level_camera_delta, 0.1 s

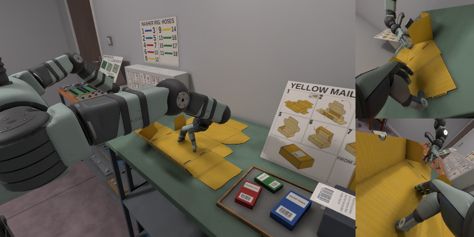R 10 454 723, -14 99 -4, -59 -5 81, 81, tips 13 -11 102, 18 89 104, 3 90 105, -11 90 102. L -185 455 926, 15 98 -8, -84 17 51, 30, tips 12 -10 91, 13 -69 91, 5 -37 62, -9 -34 55. Base. Camera 1317, -3 41 91, 100 6 0

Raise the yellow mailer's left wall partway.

R496521495496499501493t494508502m500491503 L504507501500501500499t500500500i499499501m500499500r500499500
